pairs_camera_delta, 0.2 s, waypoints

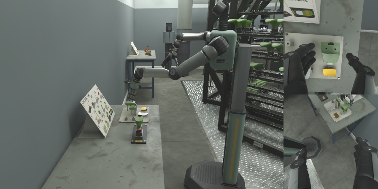R 272 -278 2207, -30 92 -26, -87 -15 46, 126, tips 0 -75 145, 23 74 147, 0 74 147, -23 74 147. L -96 22 1980, -34 89 31, 5 -31 95, 85, tips 0 53 145, 23 -50 146, 0 -50 147, -23 -51 147. Base. Camera 773, -1 -95 -32

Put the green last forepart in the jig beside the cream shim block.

R: position x=+0 y=+0 z=+0 | L: position x=-2 y=+15 z=+3 grip=+1 thumb thumb_x=+0 thumb_y=-1 thumb_z=+0 index index_x=+0 index_y=+0 index_z=+0 middle middle_x=+0 middle_y=+0 middle_z=+0 ring ring_x=+0 ring_y=+0 ring_z=+0 | base forward=+0 left=-1 turn_left=+0.0
